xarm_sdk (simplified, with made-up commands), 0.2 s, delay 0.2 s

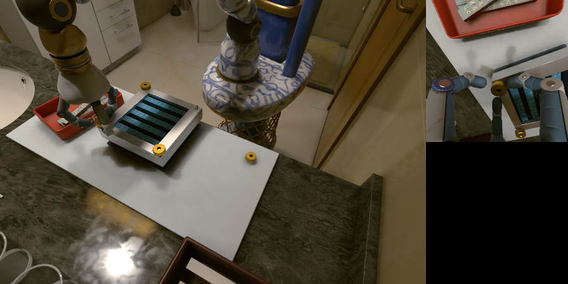R 588 -8 84, 1 0 -100, -77 63 0, 39, tips 0 -28 133, 23 14 133, -24 14 133. Camera 722 414 481, -51 -39 -77, -65 76 4
arm.set_servo_cartesian([588.4, -8.2, 83.8, -179.8, 0.5, -129.2])
arm.set_gripper_position(232)
arm.move_thumb(0.0, -27.8, 132.9)
arm.move_index(23.4, 13.5, 132.6)
arm.move_middle(-23.6, 13.8, 132.6)

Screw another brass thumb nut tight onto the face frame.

arm.set_servo_cartesian([588.5, -8.0, 83.8, -179.5, 0.4, -129.3])
arm.set_gripper_position(178)
arm.move_thumb(0.0, -21.8, 132.9)
arm.move_index(19.4, 10.5, 132.6)
arm.move_middle(-19.6, 10.8, 132.6)
